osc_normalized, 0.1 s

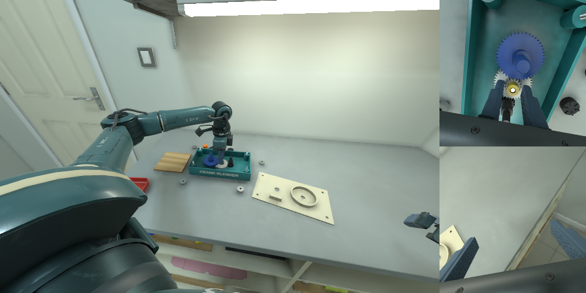R 451 -203 153, 69 -18 -70, -26 -96 -1, 110. L 492 360 50, 1 0 -100, 87 50 0, 26. Base. Head 39 34. Camera 99 55 444, 65 52 -56, 62 -78 0

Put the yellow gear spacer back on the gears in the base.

[0.000, 0.000, 0.000, 0.000, 0.000, 0.000, -1.00, 0.000, 0.000, 0.008, 0.000, 0.000, 0.000, 0.46, 0.000, 0.000, 0.000, 0.000, 0.000]
